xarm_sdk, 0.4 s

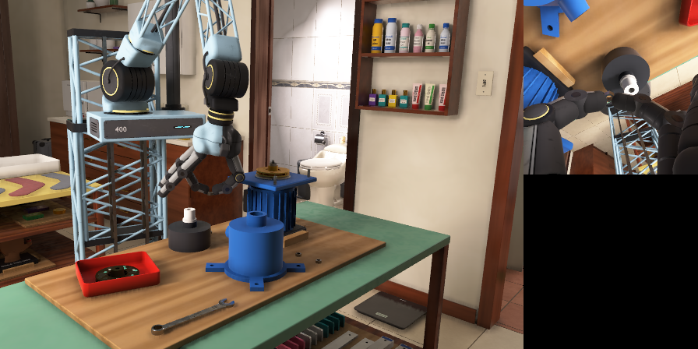R 648 31 955, -18 -7 -98, -30 -95 12, 6, tips 0 -17 158, 30 112 168, 0 12 160, -30 109 169. Base. Camera 1687 -441 1240, -84 50 -21, 51 86 2
arm.set_servo_cartesian([647.8, 31.1, 955.3, 173.0, 8.6, -18.4])
arm.set_gripper_position(31)
arm.move_thumb(0.0, -17.3, 157.8)
arm.move_index(30.3, 111.8, 167.6)
arm.move_middle(0.0, 11.6, 160.4)
arm.move_ring(-30.3, 109.4, 168.9)
base.move(0.0, 0.0, 0.0)

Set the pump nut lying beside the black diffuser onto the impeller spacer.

arm.set_servo_cartesian([640.7, 107.4, 1019.7, 172.7, 8.8, -2.8])
arm.set_gripper_position(0)
arm.move_thumb(0.0, -14.6, 156.4)
arm.move_index(30.3, 113.9, 165.8)
arm.move_middle(0.0, 8.7, 159.6)
arm.move_ring(-30.3, 108.7, 169.0)
